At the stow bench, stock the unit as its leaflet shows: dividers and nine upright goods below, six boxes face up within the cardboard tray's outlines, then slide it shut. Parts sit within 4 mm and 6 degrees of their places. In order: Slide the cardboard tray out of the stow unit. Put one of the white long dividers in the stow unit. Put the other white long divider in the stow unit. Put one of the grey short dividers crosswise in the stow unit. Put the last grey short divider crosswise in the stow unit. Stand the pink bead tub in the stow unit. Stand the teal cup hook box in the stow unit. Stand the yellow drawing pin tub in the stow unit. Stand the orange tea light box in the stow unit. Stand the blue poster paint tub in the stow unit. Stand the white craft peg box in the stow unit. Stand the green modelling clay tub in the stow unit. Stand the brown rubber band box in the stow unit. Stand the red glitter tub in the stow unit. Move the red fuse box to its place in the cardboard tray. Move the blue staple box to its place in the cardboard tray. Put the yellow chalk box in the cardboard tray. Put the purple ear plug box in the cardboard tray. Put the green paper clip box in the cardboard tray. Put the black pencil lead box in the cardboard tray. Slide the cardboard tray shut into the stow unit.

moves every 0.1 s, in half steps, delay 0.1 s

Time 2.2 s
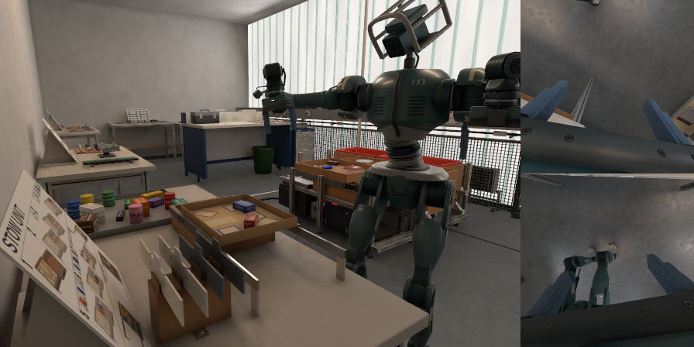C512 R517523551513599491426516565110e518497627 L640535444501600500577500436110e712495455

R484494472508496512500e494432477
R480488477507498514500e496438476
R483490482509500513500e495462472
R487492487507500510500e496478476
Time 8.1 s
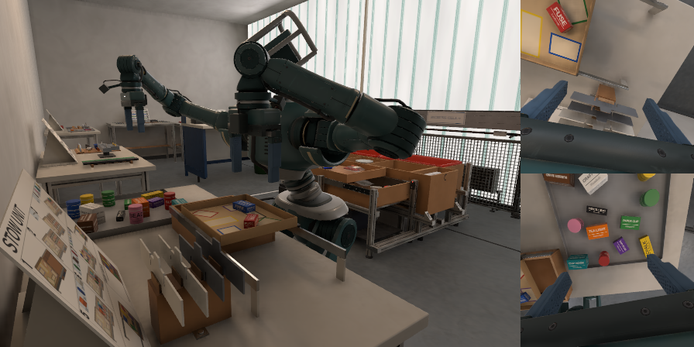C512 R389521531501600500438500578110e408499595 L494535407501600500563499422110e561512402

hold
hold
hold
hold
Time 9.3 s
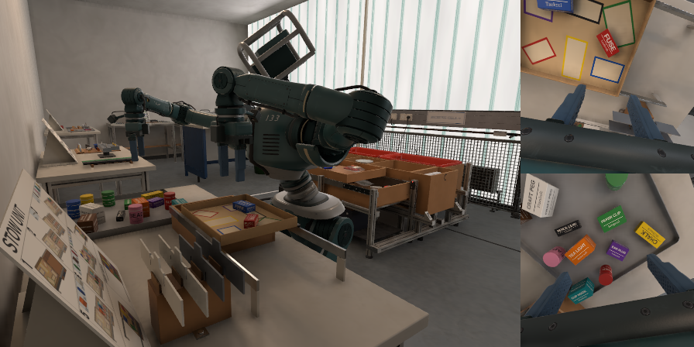C512 R386547542500600500487500599110e412509609 L480543437500600499559499419057e546505402

L451532620503504501500
R500500500 L448532620501506502477
L448532620
L450532619501504502479
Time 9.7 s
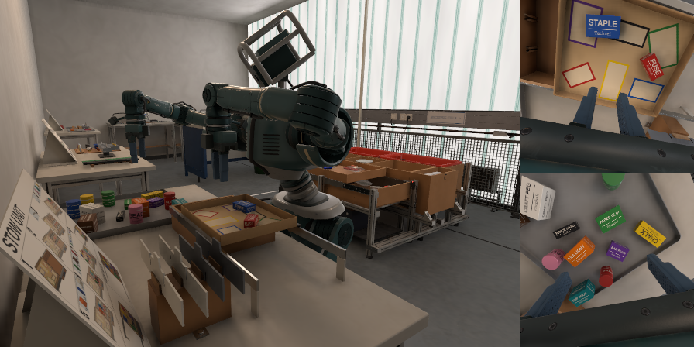C512 R386548542500600500488500599110e412510610 L470550462500600499556499417025e524502407

L451530617503504501500e390494565
L453528612503506501487e400494570
L460524590
L473518564501502502500
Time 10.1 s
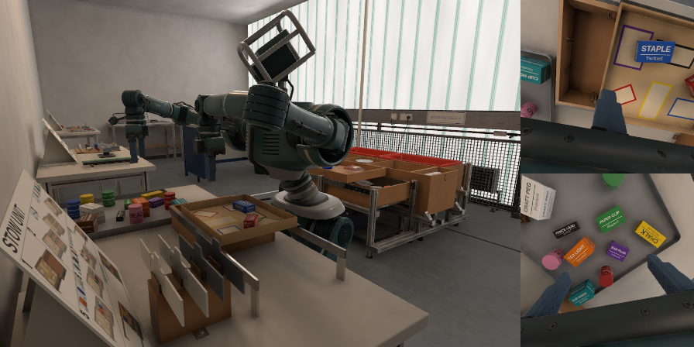C512 R386548542500600500488500599110e412510610 L460556485501600500554499416000e501501419

L486508533
L493502512
hold
hold
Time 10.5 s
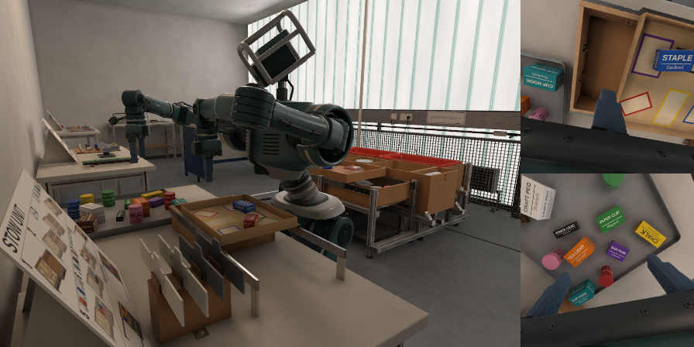C512 R386548542500600500488500599110e412510610 L458558491500600500553500415000e494501426

L515522497500498500500
L528548498500496500500
L522572497
L509578499
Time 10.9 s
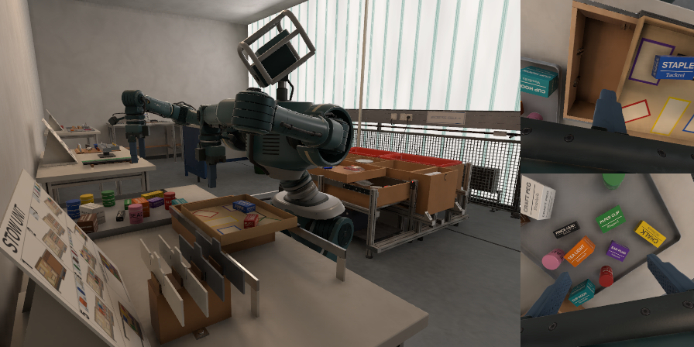C512 R386548542500600500488500599110e412510610 L461564491500600500555500416000e495503424

L506564494
L508540490
L511518481
L515506475
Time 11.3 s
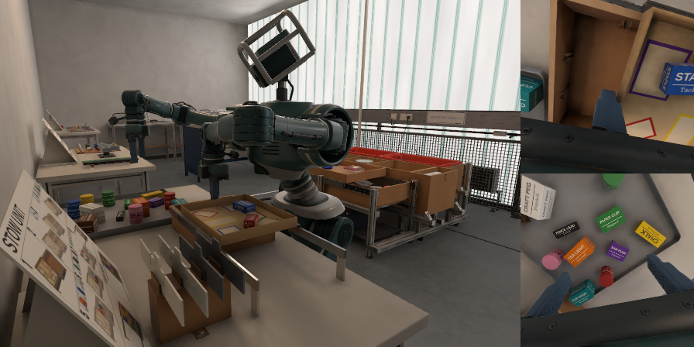C512 R386548542500600500488500599110e412510610 L463576490500600500555500416000e494510423

L525500462
L533500446
L541500436
L543500432e575494454
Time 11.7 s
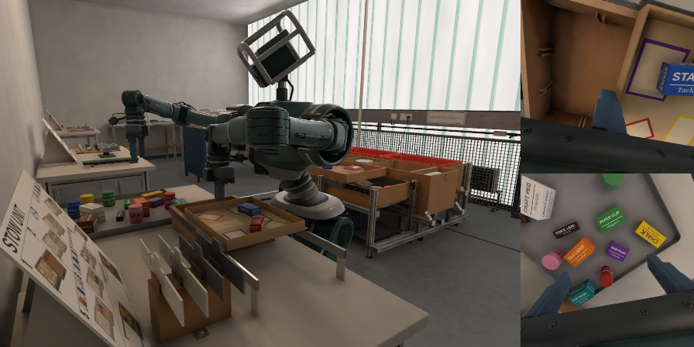C512 R386548542500600500488500599110e412510610 L468576481500600500555500416000e502511416

L543500432
L544500429
L544500429
L542500433
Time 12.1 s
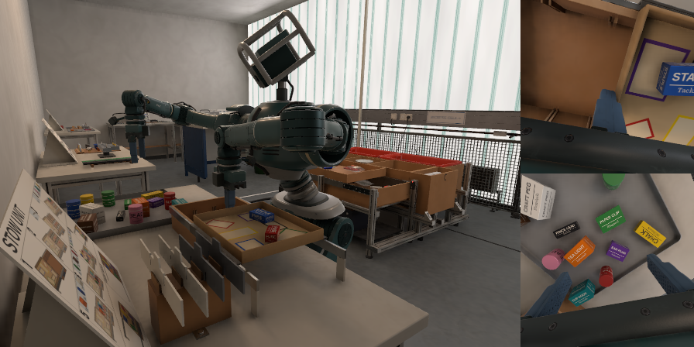C512 R386548542500600500488500599110e412510610 L478576467500600501555501416000e519511407

L535500445
L526500456
L519500468
L513500479
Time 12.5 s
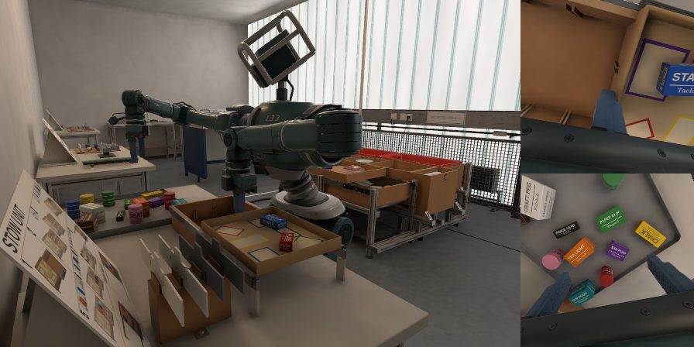C512 R386548542500600500488500599110e412510610 L484576456500600501555501416000e535512402

L507500488
hold
hold
hold
L497480502
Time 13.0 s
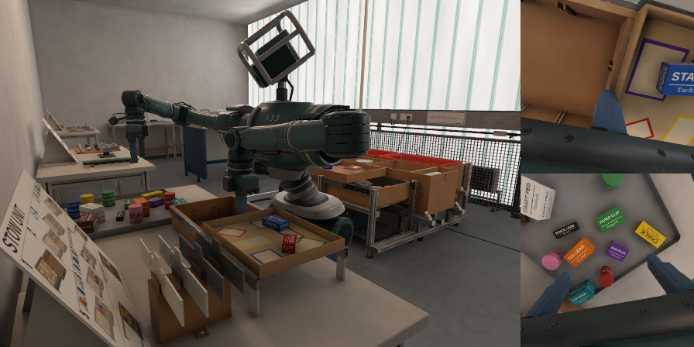C512 R386548542500600500488500599110e412510610 L485576455500600501554501416000e539513402

L491454508e486468505
L490416500498492501500e497450509
L489400481498482501510e516448509
L484422444500458500508
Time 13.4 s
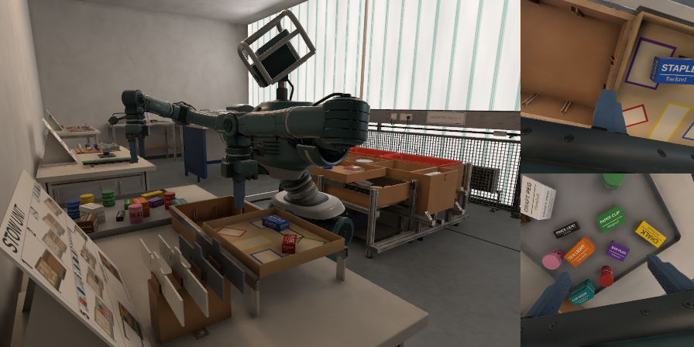C512 R386548542500600500488500599110e412510610 L484564455500600500558500418000e538507402

L476458410502434499510
L472484391502422499500
L470490388500418500505
L470492388500418500500
